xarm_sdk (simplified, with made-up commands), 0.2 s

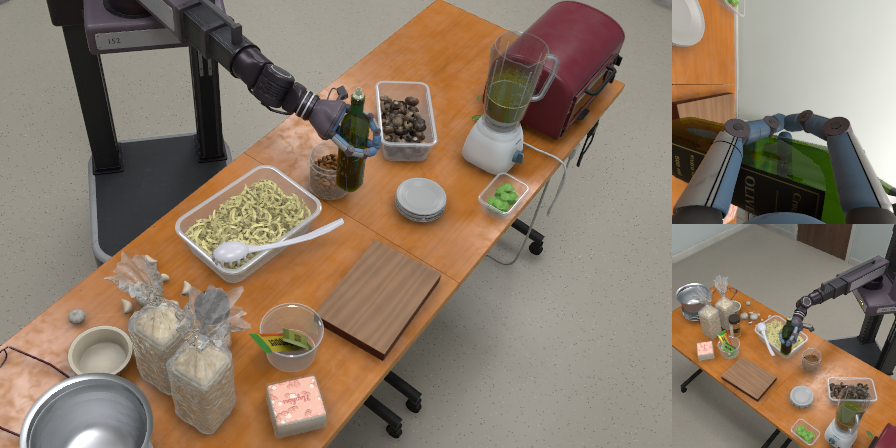R 697 457 1047, 52 79 -32, 57 -4 82, 5, tips 0 -4 144, 6 4 139, -17 11 141. Camera 1854 31 2198, -63 19 -75, 22 97 6
arm.set_servo_cartesian([696.5, 457.2, 1047.1, 111.5, -28.2, 136.2])
arm.set_gripper_position(28)
arm.move_thumb(0.0, -4.1, 143.7)
arm.move_index(5.6, 3.8, 139.5)
arm.move_middle(-16.9, 11.0, 141.4)

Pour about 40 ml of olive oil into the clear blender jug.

arm.set_servo_cartesian([696.3, 457.0, 1074.7, 111.5, -28.2, 136.2])
arm.set_gripper_position(48)
arm.move_thumb(0.0, 16.2, 129.3)
arm.move_index(-10.1, -6.2, 127.9)
arm.move_middle(7.1, -4.3, 128.5)
